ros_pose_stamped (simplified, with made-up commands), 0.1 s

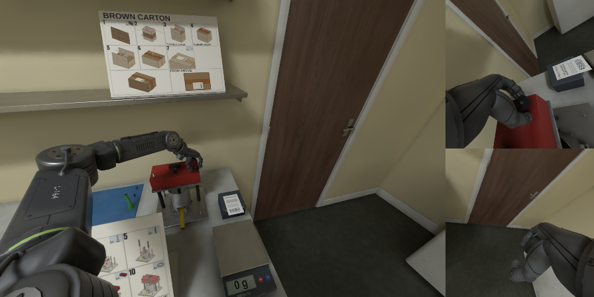R 492 -270 435, 0 0 -100, 100 0 0, 17, tips 14 19 90, 14 60 91, 5 37 63, -9 34 55, -18 33 50. L 564 453 252, -3 2 -100, -94 35 4, 34, tips 13 -18 104, 20 -64 106, 6 -64 105, -8 -33 52, -18 -33 47. Base. Head 30 31. Camera 130 45 714, 74 43 -52, 50 -87 0
right_pose: {position: {x: 0.4920, y: -0.2695, z: 0.4346}, orientation: {x: -0.706, y: -0.708, z: 0.000, w: 0.000}}
right_gripper: {position: 0.0166}
right_thumb: {thumb_x: 0.0137, thumb_y: 0.0189, thumb_z: 0.0904}
right_index: {index_x: 0.0139, index_y: 0.0597, index_z: 0.0912}
right_middle: {middle_x: 0.0050, middle_y: 0.0366, middle_z: 0.0626}
right_ring: {ring_x: -0.0087, ring_y: 0.0340, ring_z: 0.0554}
right_little: {little_x: -0.0180, little_y: 0.0326, little_z: 0.0502}
left_pose: {position: {x: 0.5637, y: 0.4529, z: 0.2521}, orientation: {x: 0.569, y: -0.822, z: -0.017, w: 0.007}}
left_gripper: {position: 0.0340}
left_thumb: {thumb_x: 0.0134, thumb_y: -0.0178, thumb_z: 0.1042}
left_index: {index_x: 0.0204, index_y: -0.0644, index_z: 0.1057}
left_middle: {middle_x: 0.0056, middle_y: -0.0645, middle_z: 0.1051}
left_ring: {ring_x: -0.0082, ring_y: -0.0334, ring_z: 0.0521}
left_little: {little_x: -0.0181, little_y: -0.0333, little_z: 0.0468}
base: {forward: 0.0000, left: 0.0000, turn_left: 0.000}
head: {pan: 0.522, tilt: 0.548}

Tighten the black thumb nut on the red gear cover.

right_pose: {position: {x: 0.4930, y: -0.2691, z: 0.4343}, orientation: {x: -0.706, y: -0.708, z: 0.000, w: 0.000}}
right_gripper: {position: 0.0164}
right_thumb: {thumb_x: 0.0137, thumb_y: 0.0188, thumb_z: 0.0905}
right_index: {index_x: 0.0139, index_y: 0.0598, index_z: 0.0913}
right_middle: {middle_x: 0.0050, middle_y: 0.0367, middle_z: 0.0629}
right_ring: {ring_x: -0.0087, ring_y: 0.0341, ring_z: 0.0560}
right_little: {little_x: -0.0178, little_y: 0.0326, little_z: 0.0506}
left_pose: {position: {x: 0.5657, y: 0.4500, z: 0.2536}, orientation: {x: 0.776, y: -0.630, z: -0.005, w: 0.002}}
left_gripper: {position: 0.0435}
left_thumb: {thumb_x: 0.0129, thumb_y: -0.0125, thumb_z: 0.1042}
left_index: {index_x: 0.0201, index_y: -0.0680, index_z: 0.1051}
left_middle: {middle_x: 0.0056, middle_y: -0.0681, middle_z: 0.1051}
left_ring: {ring_x: -0.0082, ring_y: -0.0334, ring_z: 0.0540}
left_little: {little_x: -0.0181, little_y: -0.0333, little_z: 0.0478}
head: {pan: 0.520, tilt: 0.549}
